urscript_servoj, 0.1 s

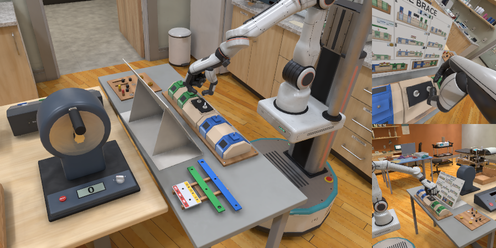R joints -3 -9 123 -50 51 54, 552 -52 115, 1 2 -100, 74 -67 0, 6, tips 24 47 155, 25 87 156, 9 62 105, -14 57 94, -31 56 84. Torso joints 321. Base. Camera 1107 1013 825, -34 -73 -59, -91 41 2
servoj([-0.0444, -0.1532, 2.1402, -0.8675, 0.8865, 0.9383])
rq_move(244)
set_thumb([0.024, 0.047, 0.155])
set_index([0.025, 0.087, 0.156])
set_middle([0.009, 0.062, 0.105])
set_ring([-0.014, 0.057, 0.094])
set_little([-0.031, 0.056, 0.084])
set_torso([0.321])
set_base([0.000, 0.000, 0.0000])

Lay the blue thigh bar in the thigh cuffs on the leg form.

servoj([-0.0448, -0.1597, 2.1205, -0.8583, 0.9140, 0.9060])
set_middle([0.009, 0.062, 0.106])
set_little([-0.030, 0.056, 0.085])
